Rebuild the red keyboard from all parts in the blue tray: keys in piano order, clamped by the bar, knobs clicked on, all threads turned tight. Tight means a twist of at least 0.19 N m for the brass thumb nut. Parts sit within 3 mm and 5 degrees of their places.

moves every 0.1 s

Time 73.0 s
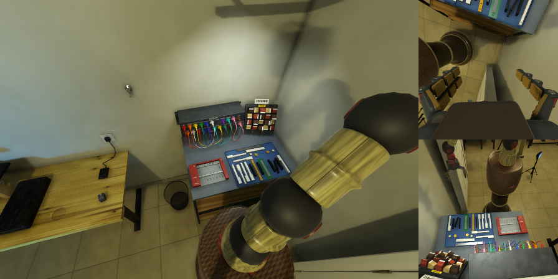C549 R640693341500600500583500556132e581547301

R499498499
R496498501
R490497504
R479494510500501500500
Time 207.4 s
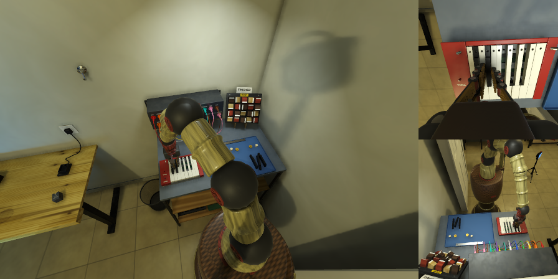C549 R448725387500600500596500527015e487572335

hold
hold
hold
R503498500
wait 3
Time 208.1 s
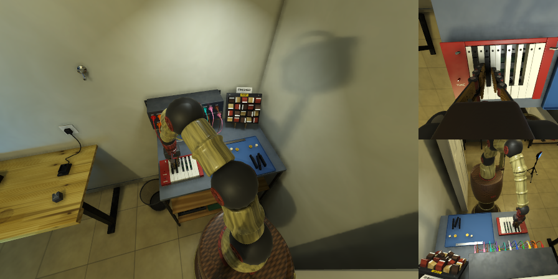C549 R449725387500600500596500527015e488572335

R501493500
R502486500500500500505
R504476500
R510471500
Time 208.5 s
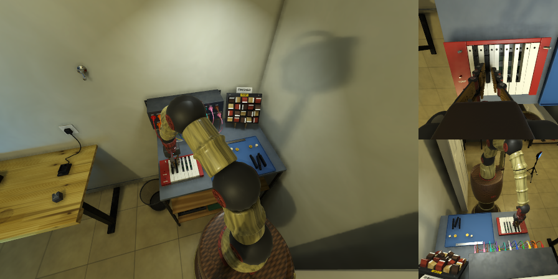C549 R450719387500600500596500527015e489569333

R524472502
R541478503
R556486504
R563491505
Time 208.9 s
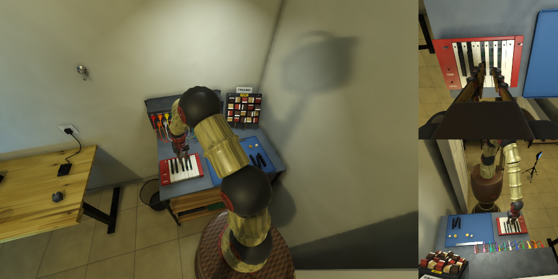C549 R463712388500600501596500527020e499562331

R567495506
R567498506
R568500505
R567500505
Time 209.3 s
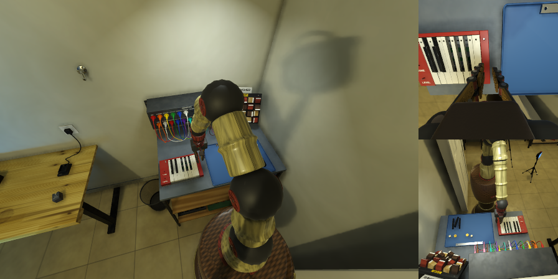C549 R492711391499600500596501527020e512558331

R568500505
R567500506
R568501505
R567501506
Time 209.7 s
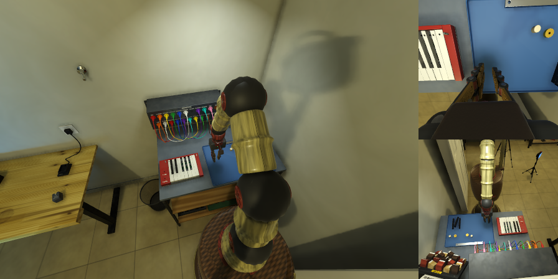C549 R518712393499600500596501527020e525557333

R567501505500501499500
R567500506
R567500505
R567501506
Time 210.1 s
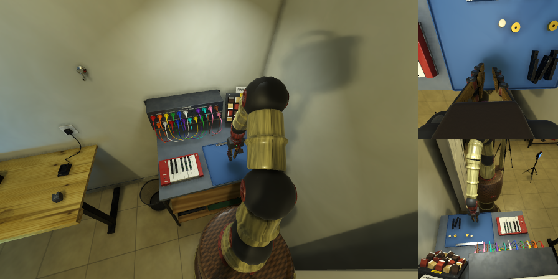C549 R542712396499600500597501526020e539557335

R566502505
R566504505
R563507505
R558510504
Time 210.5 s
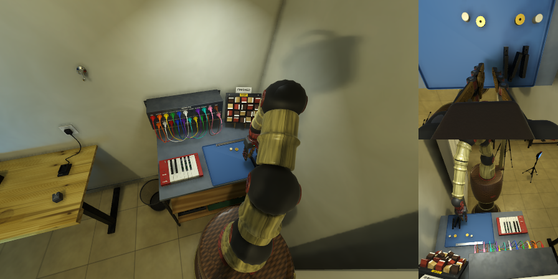C549 R570715398499600500597501526020e552561337

R546514504
R534516503
R518516501
R508511501
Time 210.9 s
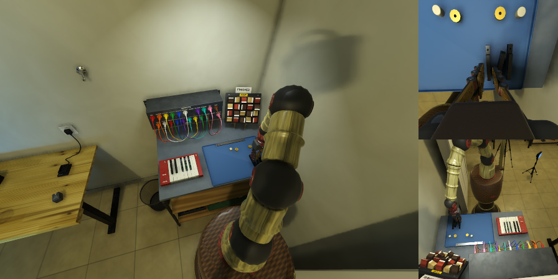C549 R582722399499600499597501526020e560567341

R501505499
hold
hold
R500499499
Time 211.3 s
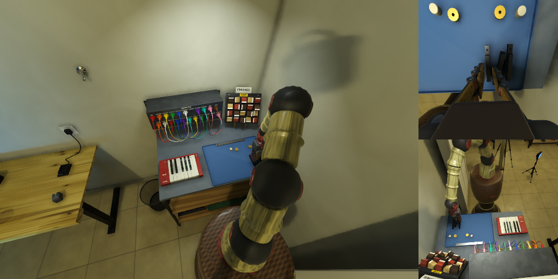C549 R582723399500600500597500526020e561568341

hold
hold
hold
R498498498
hold
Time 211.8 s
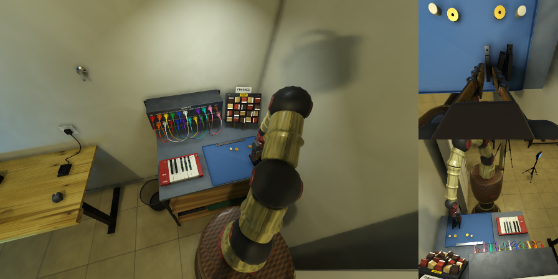C549 R582723399500600500597500526020e561568341

hold
hold
R501502499
R501506499
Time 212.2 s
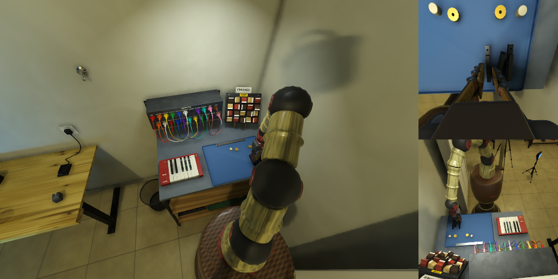C549 R582724399500600500597500526020e561568342

R500510498
R500511499
R500508499
R500505499501500500488
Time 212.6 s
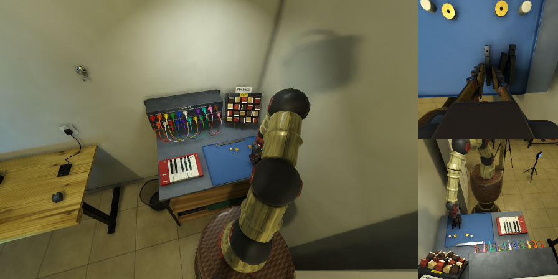C549 R582728399500600500597500526020e562571344

R499502498
R499500498500500500500
R500499499
hold
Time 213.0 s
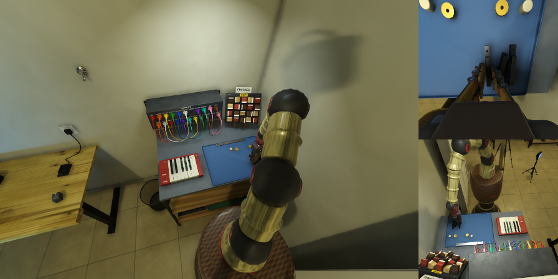C549 R582729399500600500597500526015e562572344

hold
hold
hold
R499498498500500500497
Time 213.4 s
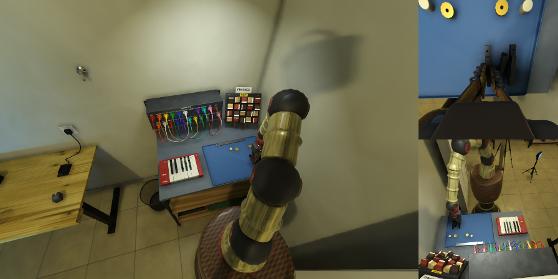C549 R582729399500600500597500526010e562572344

hold
R500498499
hold
R500498499
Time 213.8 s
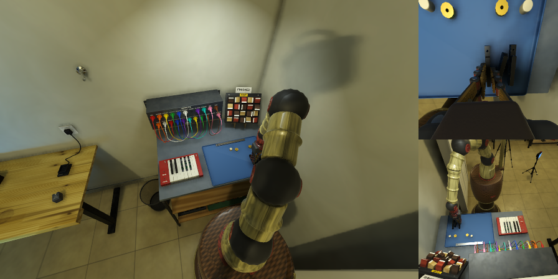C549 R582729399500600500597500526010e562572344

R499495498
R499489498
R495482499
R487476498
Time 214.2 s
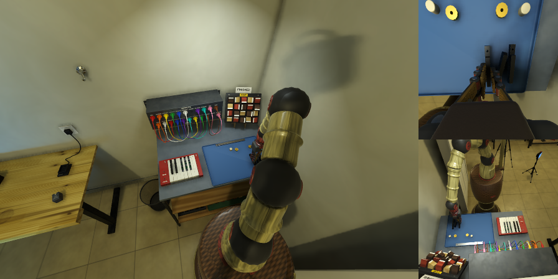C549 R581725399500600500597500526010e561570343

R472475497
R456477495
R443482494
R437486494
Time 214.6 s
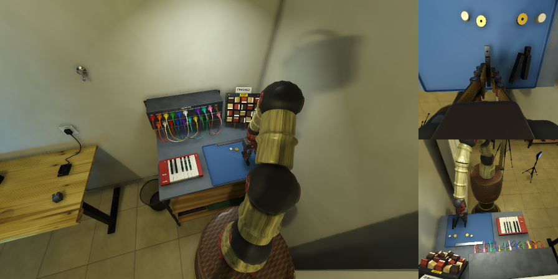C549 R563717398501600500597499526010e551562338

R436490495
R435493494
R435493494
R434494494
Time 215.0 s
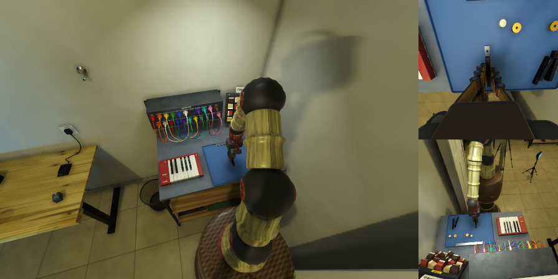C549 R537714396501600500597499526010e538559336

R434494494
R434495494
R434494494
R434494495
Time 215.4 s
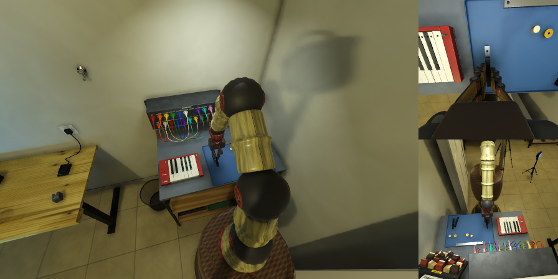C549 R512712394501600500597499526010e525558334

R434494494
R433495494500499501500
R433496494
R434497495
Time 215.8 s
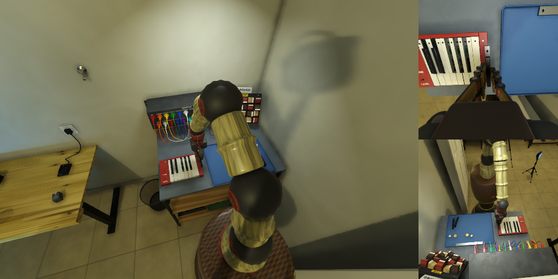C549 R489711392501600500596499527010e511558332

R436499495
R439503495
R448508496
R461513497
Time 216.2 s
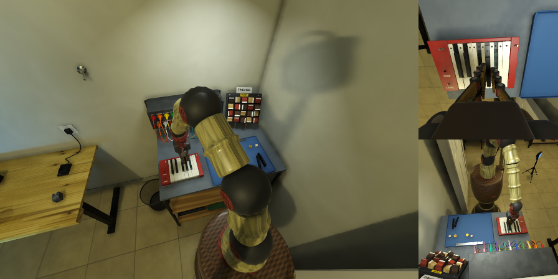C549 R465712390501600500596499527010e499562332

R476515498
R488513499
R497508500
R501503500
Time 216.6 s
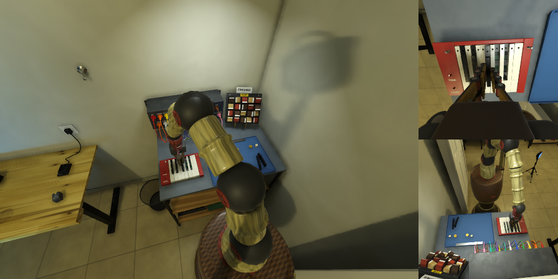C549 R458718389501600500596499527010e495567333

hold
hold
hold
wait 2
R502498501
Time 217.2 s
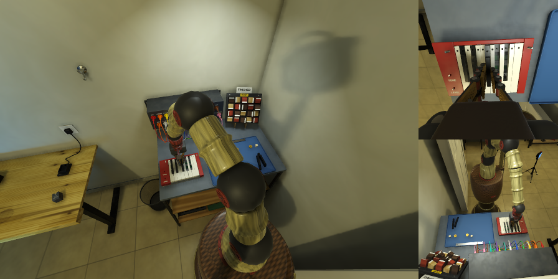C549 R458718389500600500596500527010e494567334

hold
hold
hold
R502499499
R501501499501500499500
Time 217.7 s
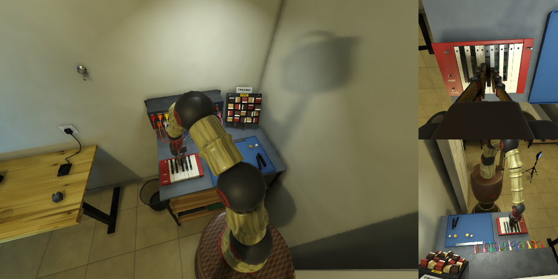C549 R459718390500600500596500527010e495567334

R501503499501500498500
R500504499
R501504500500500499500
R501504500
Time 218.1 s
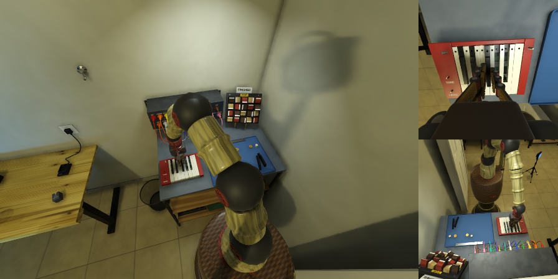C549 R458721390503600501596497527010e493568334

R502504499
R502504499
R502504499
R501504500
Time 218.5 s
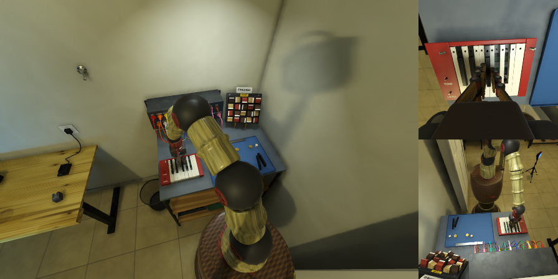C549 R459723390503600501596497527010e493570335

R501504500
R501504500
R501504500
hold
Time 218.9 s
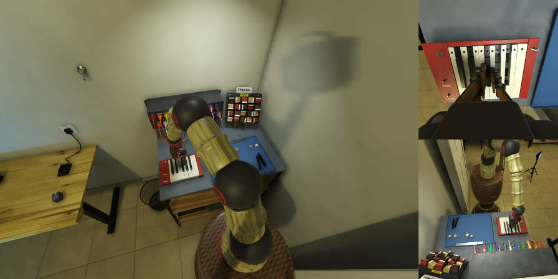C549 R458725390503600501596497527010e492571336

R501499500501500500500
hold
hold
R501499499500500500505
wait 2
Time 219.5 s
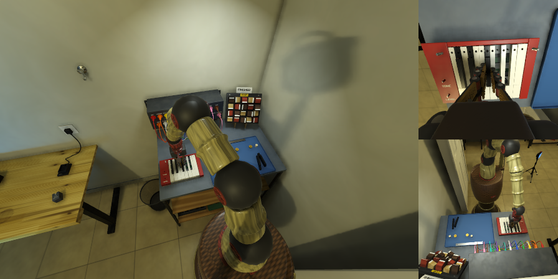C549 R458725390503600501596497527010e492572336

hold
hold
R501498500
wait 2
R502492500
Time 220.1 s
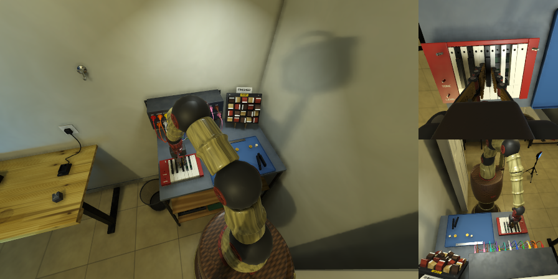C549 R458725390503600501596497527015e492572336

R502484500
R505474500
R511470499
R526472500
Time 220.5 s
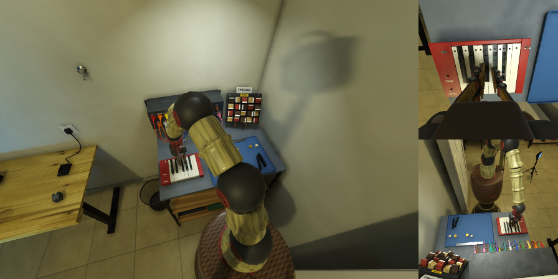C549 R460719390503600502596497527015e495566332

R542478502
R559486502499500500500
R567491503
R571496503
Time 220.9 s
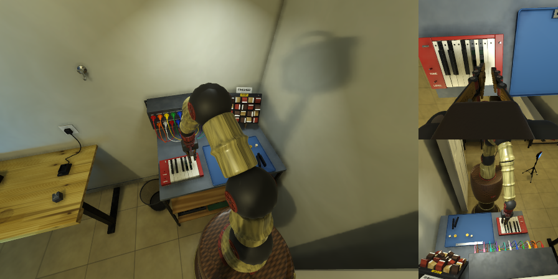C549 R480711391502600501596498527015e507559331

R570498503500501500500
R570500502
R570500503
R571501502
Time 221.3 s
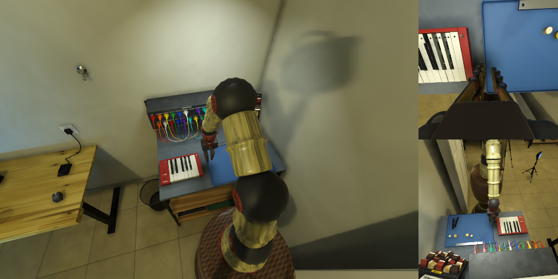C549 R508711392501600501597499526015e521556332

R570500503500500499500
R570500503
R570500503500500500500
R570501503
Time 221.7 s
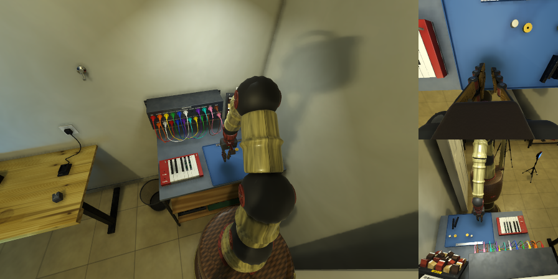C549 R532711393501600501597499526015e535556333

R570501502
R570501502
R570500503
R570501503500501499500
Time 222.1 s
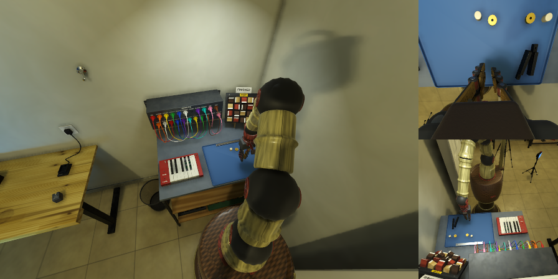C549 R563712395500600500597500526015e550558334

R569503503
R567507503
R562510503
R551514502
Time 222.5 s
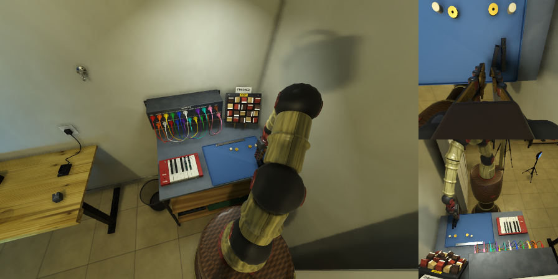C549 R589715396499600500597501525015e563564336

R538516501
R521516500
R508512500
R501506500
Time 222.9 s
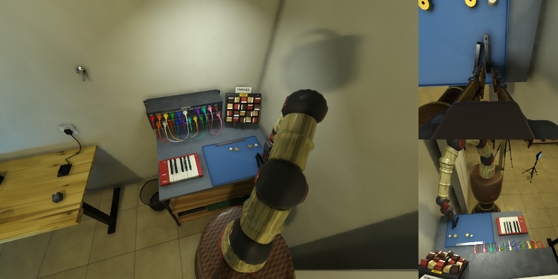C549 R599722396500600500597500525015e570569339

Re504503507
R500499499
hold
hold
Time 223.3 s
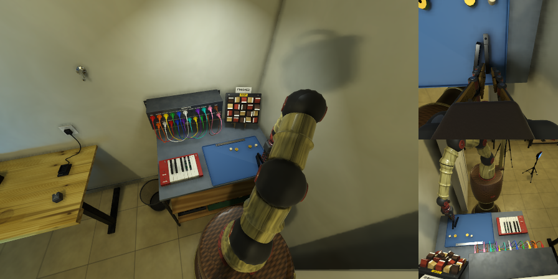C549 R599723396500600500597500525015e570570340

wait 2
R499497499
hold
R499498498
hold
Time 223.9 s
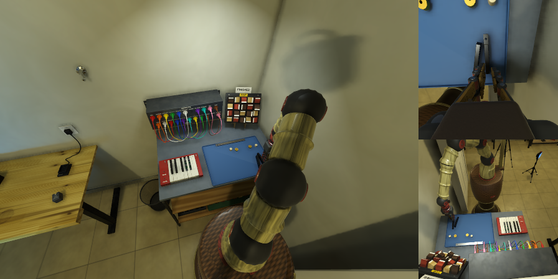C549 R599723396500600500597500525015e570569340

hold
hold
R499502499
R499506499
R499510499
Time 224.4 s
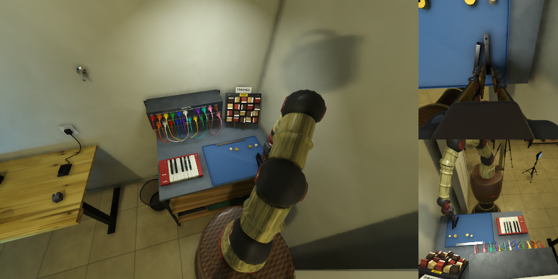C549 R599725397500600500597500525015e570570341

R500511499500499500500
R500509498
R500506498500500500493
hold
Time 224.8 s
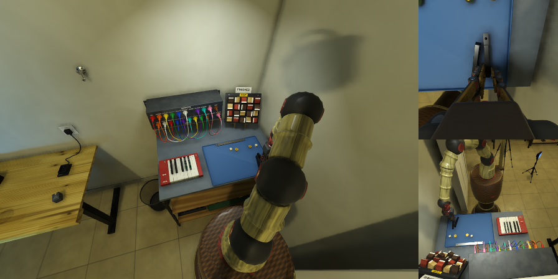C549 R599728396500600500597500526015e571573342

R499500498
R499499499
hold
hold
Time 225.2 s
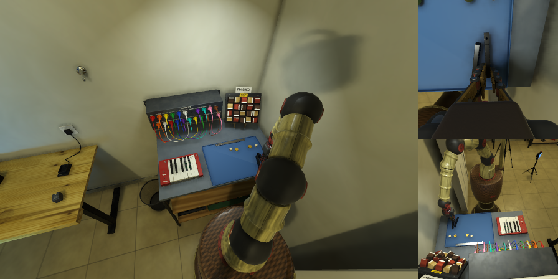C549 R599729397500600500597500525010e571573343

R500499499500500501497
hold
hold
hold
R500493499
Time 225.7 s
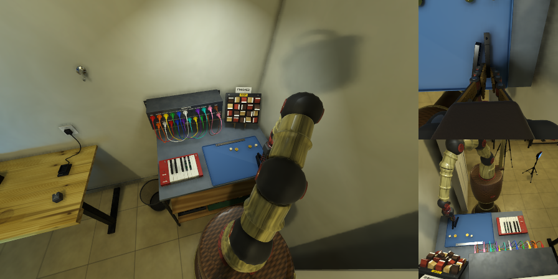C549 R599729397499600500597501525010e572573343

R499486499
R498475499
R493469497
R480469497
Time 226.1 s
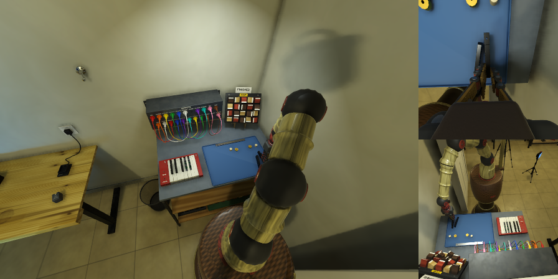C549 R598721396500600500597500525010e569568339

R464474496
R448481495
R439486494500499500500
R434491493
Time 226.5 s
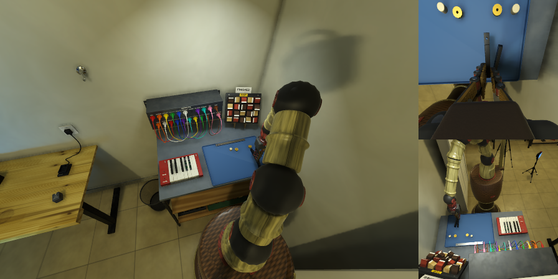C549 R583714395500600500597500525010e558560335

R433493492
R433495492
R433496493
R433497494
